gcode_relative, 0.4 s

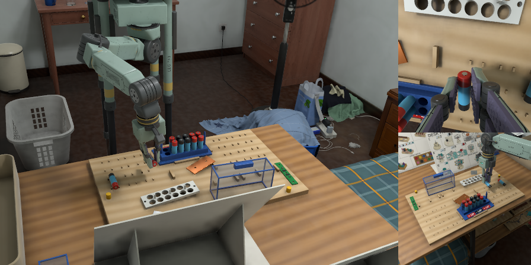R 812 -115 96, -9 9 -99, 18 -98 -10, 17. Base. Camera 1818 -359 833, -79 31 -53, 34 94 4

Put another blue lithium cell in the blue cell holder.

G91 G1 X-24.9 Y24.8 Z26.4 A13.1 B-22.0 C11.2 S12.4
